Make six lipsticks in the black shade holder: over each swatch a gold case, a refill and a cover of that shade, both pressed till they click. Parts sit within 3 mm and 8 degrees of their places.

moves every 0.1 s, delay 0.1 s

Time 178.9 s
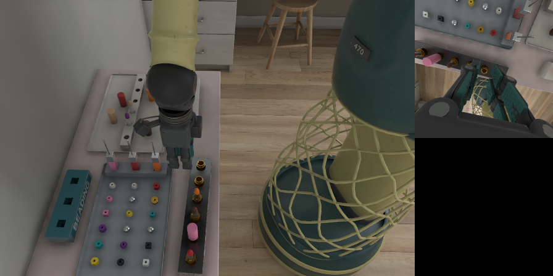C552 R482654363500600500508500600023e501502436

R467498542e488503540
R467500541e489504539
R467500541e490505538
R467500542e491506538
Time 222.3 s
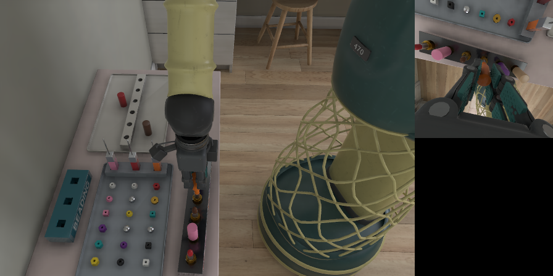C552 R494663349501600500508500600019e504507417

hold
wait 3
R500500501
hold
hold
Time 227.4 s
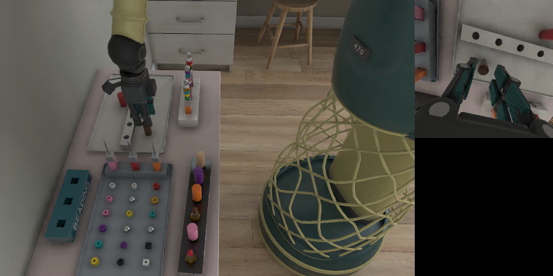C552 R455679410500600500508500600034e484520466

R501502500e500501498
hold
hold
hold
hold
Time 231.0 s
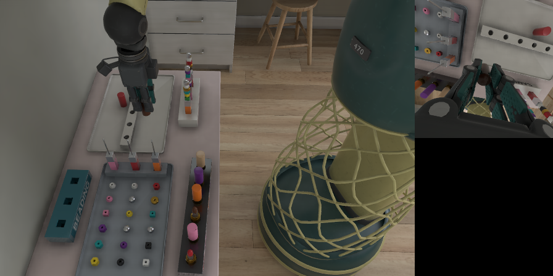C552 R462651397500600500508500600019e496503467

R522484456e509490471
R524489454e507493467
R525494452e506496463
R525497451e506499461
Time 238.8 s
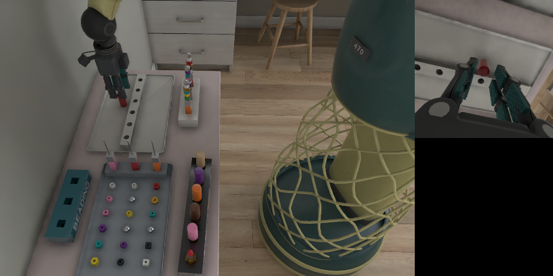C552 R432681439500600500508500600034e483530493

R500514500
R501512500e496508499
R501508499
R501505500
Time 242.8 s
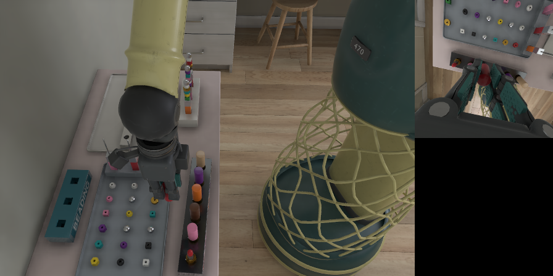C552 R483647329500600501508499600019e504510413

R520521459e507521462
R514528470e504522468
R508531481e501522475
R504525492e499516485
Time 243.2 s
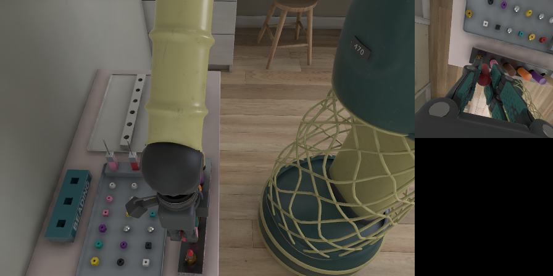C552 R491657313500600501508499600019e506519398

R501516498e499509492
R500508500e499504497
Re500501499
hold
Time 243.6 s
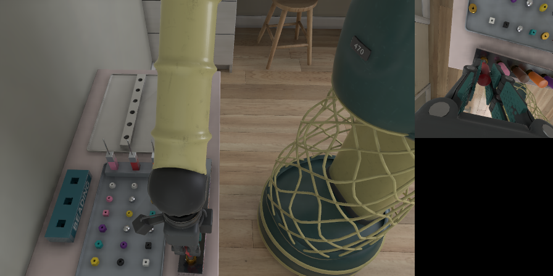C552 R491663311500600500508500600019e506522396

hold
R501503500
R501508500
R500513500
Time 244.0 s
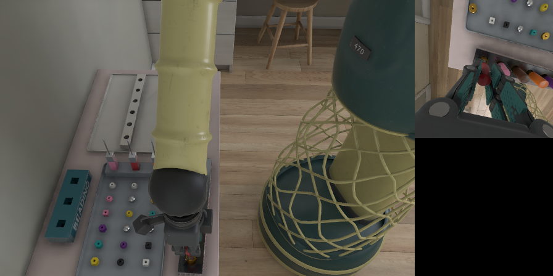C552 R491664311500600500508500600019e506523395

R500516500
R500517500e497511495
R500516500e497511495
R500513500e498509496
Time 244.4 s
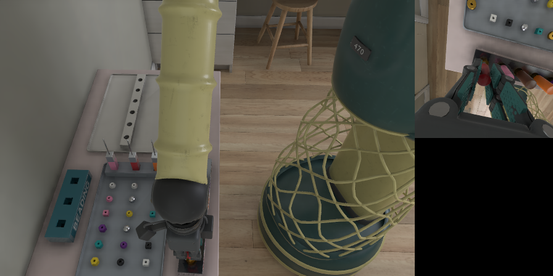C552 R491671311500600500508500600019e505527393

R500511500e499507496
R501509500e499506496
R501506500e500504496
R500504500e500502498
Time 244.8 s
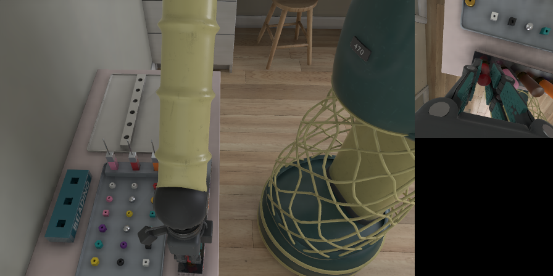C552 R491676311500600500508500600019e504530391

R500503500e500502499
Re500501500
R500502500
hold
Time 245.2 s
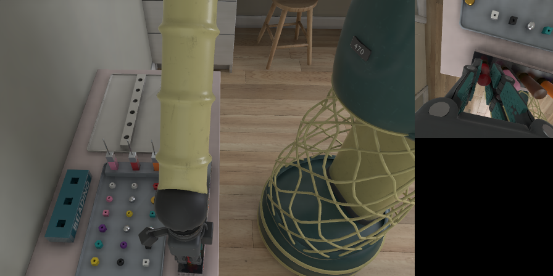C552 R491677311500600500508500600019e504531391

hold
R500500500
R500500500500500501515
hold
R500499500500500500500
hold
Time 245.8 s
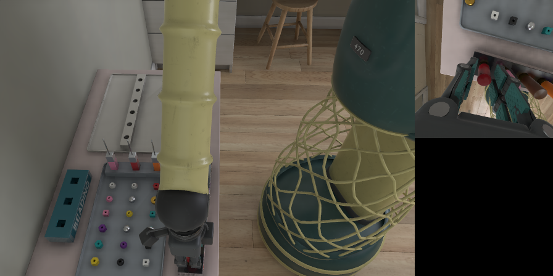C552 R491676311500600500508500600034e505530391

hold
R500494500
R500485500500500500540
R500472500500500500540e502483511
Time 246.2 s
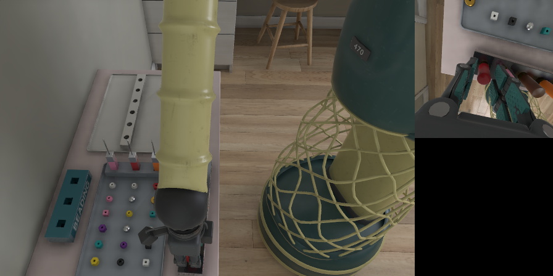C552 R491673311500600500508500600036e505528392

R501463500500500500540e503478515
R502460499500500500535e505476515
R506465499e506479512
R511475499
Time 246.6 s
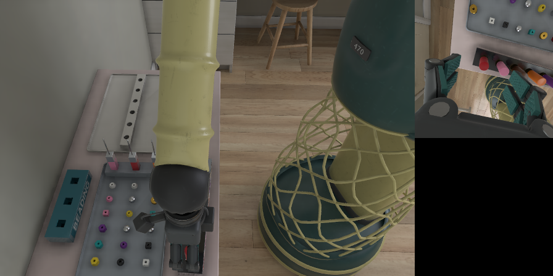C552 R493657311500600500508500600090e507518398

R514485499
R514493498
R512498499
R507500500
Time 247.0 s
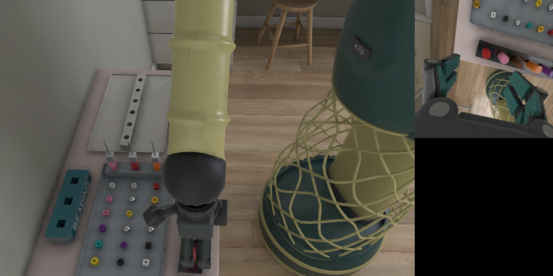C552 R498653311500600500508500600090e511514398

hold
hold
hold
hold
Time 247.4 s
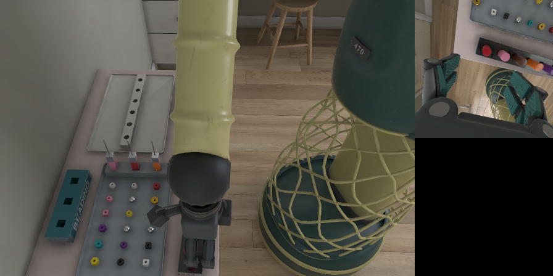C552 R499653311500600500508500600090e511514397

hold
hold
hold
hold
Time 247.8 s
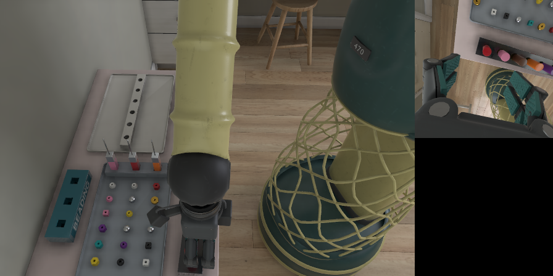C552 R499653311500600500508500600090e511514397

hold
hold
hold
hold
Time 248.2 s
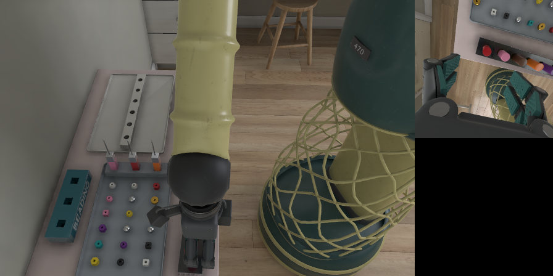C552 R499653311500600500508500600090e511514397

done
